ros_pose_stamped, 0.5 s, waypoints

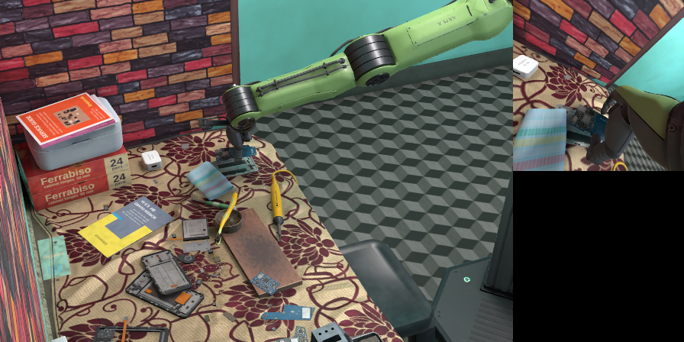R 321 -711 52, -2 3 -100, -87 -49 0, 27, tips 17 18 107, 17 76 108, 6 44 64, -10 42 57. Camera 1611 -29 1099, -72 -35 -60, -43 90 -1
pose: {position: {x: 0.3214, y: -0.7110, z: 0.0521}, orientation: {x: -0.862, y: 0.506, z: 0.015, w: 0.010}}
gripper: {position: 0.0267}
thumb: {thumb_x: 0.0166, thumb_y: 0.0182, thumb_z: 0.1067}
index: {index_x: 0.0169, index_y: 0.0757, index_z: 0.1075}
middle: {middle_x: 0.0063, middle_y: 0.0441, middle_z: 0.0643}
ring: {ring_x: -0.0099, ring_y: 0.0422, ring_z: 0.0574}

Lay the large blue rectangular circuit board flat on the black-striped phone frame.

pose: {position: {x: 0.3196, y: -0.7123, z: 0.0416}, orientation: {x: -0.860, y: 0.510, z: 0.005, w: 0.004}}
gripper: {position: 0.0116}
thumb: {thumb_x: 0.0165, thumb_y: 0.0223, thumb_z: 0.1059}
index: {index_x: 0.0174, index_y: 0.0718, index_z: 0.1066}
middle: {middle_x: 0.0063, middle_y: 0.0441, middle_z: 0.0642}
ring: {ring_x: -0.0099, ring_y: 0.0415, ring_z: 0.0579}
